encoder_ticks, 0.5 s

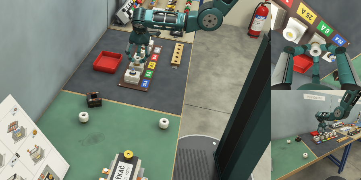R joints 11 16 70 -40 -84 -91, 456 -141 79, 1 1 -100, 11 99 1, 30, tips 0 -24 152, 19 11 151, -20 11 151. Torso joints 827. Base. Camera 489 932 749, -3 -78 -62, -100 -3 8
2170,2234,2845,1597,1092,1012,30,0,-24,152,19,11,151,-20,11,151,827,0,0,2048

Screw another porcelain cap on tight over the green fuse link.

2219,2412,2545,1787,817,1637,15,0,-16,149,10,6,147,-8,6,146,827,0,0,2048
